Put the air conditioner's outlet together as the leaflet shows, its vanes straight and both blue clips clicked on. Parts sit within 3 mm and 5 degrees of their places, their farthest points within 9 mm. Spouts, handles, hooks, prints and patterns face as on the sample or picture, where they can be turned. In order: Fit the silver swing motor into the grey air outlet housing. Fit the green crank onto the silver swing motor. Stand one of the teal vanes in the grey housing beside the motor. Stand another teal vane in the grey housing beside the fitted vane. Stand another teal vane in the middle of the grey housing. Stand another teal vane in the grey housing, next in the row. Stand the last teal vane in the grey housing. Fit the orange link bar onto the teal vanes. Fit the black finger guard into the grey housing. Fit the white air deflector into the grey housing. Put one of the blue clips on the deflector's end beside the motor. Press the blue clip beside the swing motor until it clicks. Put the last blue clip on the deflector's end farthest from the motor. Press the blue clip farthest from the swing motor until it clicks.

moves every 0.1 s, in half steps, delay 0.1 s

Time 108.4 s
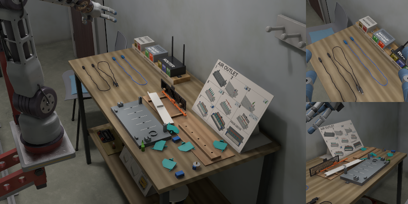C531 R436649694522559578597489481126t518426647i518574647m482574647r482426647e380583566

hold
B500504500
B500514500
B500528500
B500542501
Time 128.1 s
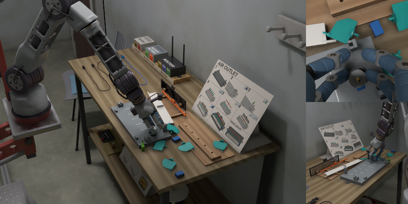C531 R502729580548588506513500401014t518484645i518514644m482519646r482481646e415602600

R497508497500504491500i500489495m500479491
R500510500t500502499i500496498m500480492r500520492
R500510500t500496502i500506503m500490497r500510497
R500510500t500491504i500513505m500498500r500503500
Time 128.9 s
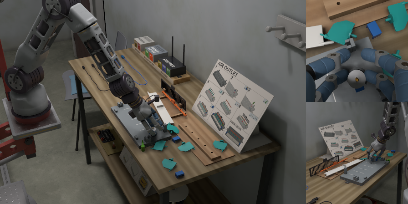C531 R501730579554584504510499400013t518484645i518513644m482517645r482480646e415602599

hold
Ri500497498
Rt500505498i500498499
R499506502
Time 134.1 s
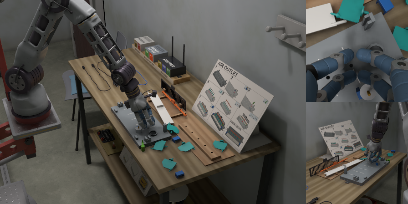C531 R493730588538592494499494400008t518487645i518510645m482511645r482489645e412598608

R500500500
hold
R500500500
R500496500
R500490500
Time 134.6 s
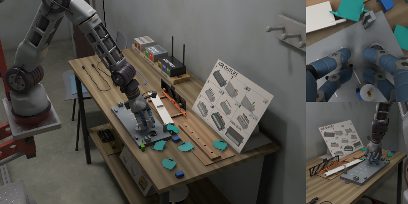C531 R492731588538592494499494400016t518484647i518516646m482516647r482484647e413598608

R500482500
R500472500m500501500
R498470499498486504500t500496500i500504500m500504500r500496500
R494472498494468508500t500492500i500508500m500508500r500493500
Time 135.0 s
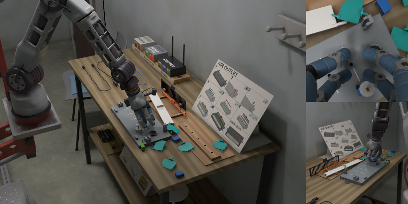C531 R492726588538592494499494400016t518484647i518516646m482516647r482483647e410597608

R490482498492450514500t500490500i500510500m500510500r500490500
R487486501490440518500t500491500i500510500m500509500r500491500
R487492501492436518500m500506500
R485494500492434518500
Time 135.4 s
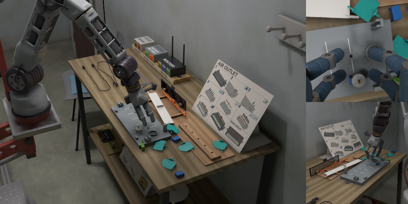C531 R490723588530595500535490407037t518473647i518526647m482526647r482474647e408596608

R486494498490434518500r500498500
R485494500489434519500m500501500
R485498500489436519500
R485500500489436519500
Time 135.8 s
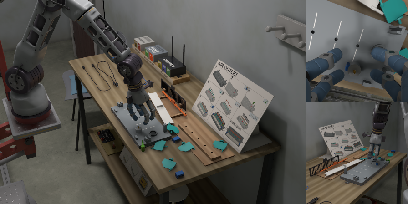C531 R487722588516599504574491433041t518472647i518529647m482528647r482471647e409597607

R487500501490438518500
R488500502491442516500
R491502500494456513500
R496504500496470509500
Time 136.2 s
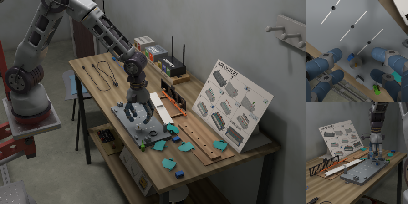C531 R484722588503600501595497470041t518472647i518529647m482529647r482471647e412598607

R498504499498484506500
hold
R500500500
hold
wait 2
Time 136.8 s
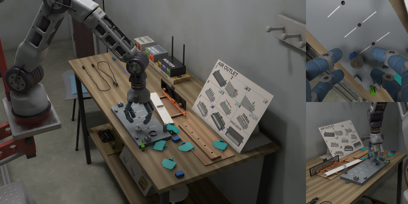C531 R483723588500600500598500479041t518472647i518529647m482529647r482471647e414599608

hold
R499500502
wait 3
R500506500
R500516500
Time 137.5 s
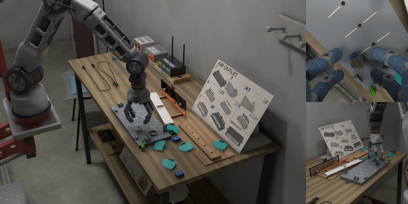C531 R483723588500600500598500479041t518472647i518529647m482529647r482471647e414599608

R500528500
R500536500
R500538500
R498532499499500497500
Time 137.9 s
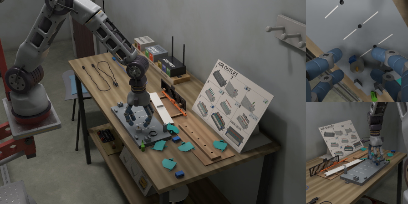C531 R483727588500600500598500479041t518472647i518529647m482529647r482471647e416601607

R498522499
R500512500500500500500
R502506501
hold
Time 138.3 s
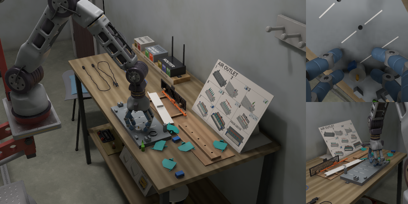C531 R483732588501600500598499479041t518472647i518529647m482529647r482471647e419602606

hold
Rt500504500i500497500m500497500r500504500
Rt500508500i500493500m500493500r500507500
Rt500511500i500490500m500490500r500511500
Rt500506500i500490500m500490500r500506500
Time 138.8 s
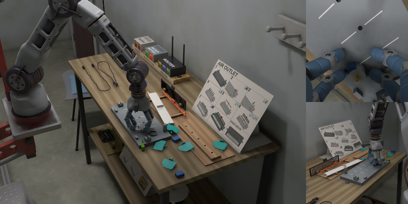C531 R483733588500600500598500479032t518477647i518525647m482525647r482475647e419603606

Rt500505500i500495500m500495500r500506500
Rt500501500m500499500r500502500
Rt500505498i500495498m500494497r500508497
Rt500509496i500488495m500486494r500515494
Rt500513495i500483493m500480492r500521492
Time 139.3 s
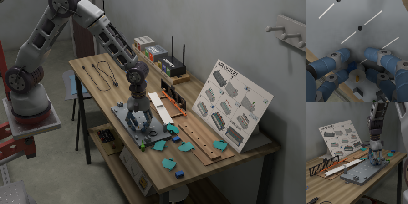C531 R483733588500600500598500479019t518483647i518518646m482520647r482480647e419603606

Rt500511495i500485493m500479491r500522491
R500498500t500506497i500491496m500480492r500521491
R500494500t500491504i500511505m500497501r500502500
R500488500m500496501r500503500
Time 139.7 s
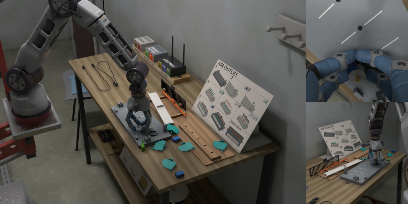C531 R483733588500600500598500479000t518493642i518505641m482519646r482482646e419603606

R500484500i500510505
R500484500m500494499
Rm500493498r500506499
Rm500493498
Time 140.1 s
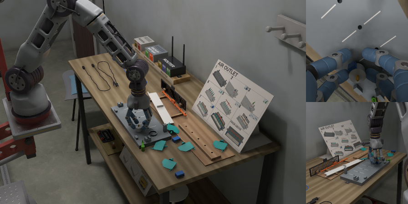C531 R483730588501600500598499479015t518484647i518516646m482520648r482480647e417601607

Rm500492498r500507499
Rr500508498
R500500500500498500500m500491498r500509498
R500498500500492500500m500491497
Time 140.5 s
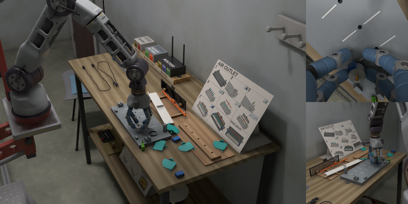C531 R483729588500600500598500479016t518484647i518516647m482519648r482480648e417601607

R501496498500484500500r500510497
R507492494500468500500m500490496r500511496
R510492491502452501500m500490496
R511492490502442501500m500489496r500512496
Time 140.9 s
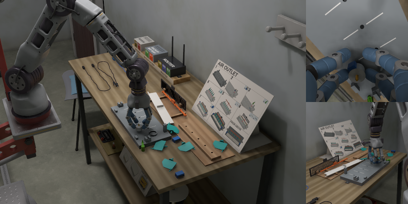C531 R483729587501600500600499491016t518484647i518516647m482519648r482480648e417601607

R511494490502436501500r500512496
R514494488503434499500m500488495r500512495
R516496487502434501500m500487495r500513495
R514496487500434500500
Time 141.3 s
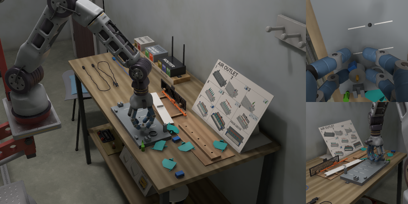C531 R486727585500600501594500533016t518484647i518516647m482519647r482481648e418602605

R516496487500434500500m500486495r500514495
R514496487502434501500
R514500487502434501500m500485495r500515494
R514502487502434501500
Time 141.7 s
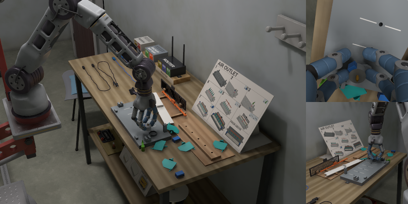C531 R489727583499600501569500572016t518484647i518516647m482519647r482481647e420604604

R514502488502434501500m500484494r500516494
R513504490502438501500
R510504491501444498500m500483494r500516494
R507506494501458498500r500517494
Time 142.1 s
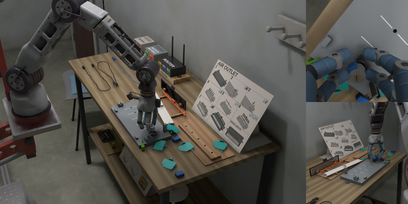C531 R492727580498600502531499595016t518484647i518516647m482519647r482481647e423606603

R504502495500474500500m500482494
R503502499500488500500m500482493r500518493
Rm500481493
hold
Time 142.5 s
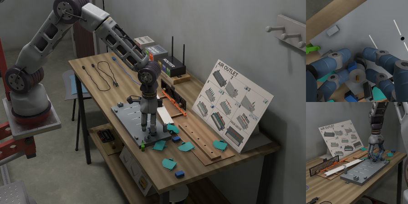C531 R493728579498600502510499600016t518484647i518516647m482519647r482481647e424607602

R500500500500500500500m500480493r500519493
hold
Rm500480492r500520492
Rm500479492
R500502500
R500504500r500521492
R500506500m500478491
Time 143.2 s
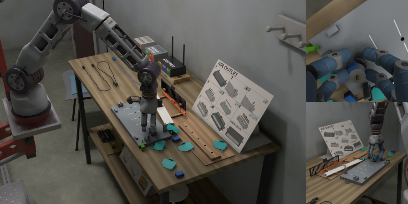C531 R493728580498600502509499600016t518484647i518516647m482519647r482481647e424607602

R498510499r500522491
R498512499m500477491
R498512499m500477490
R498510499r500523491
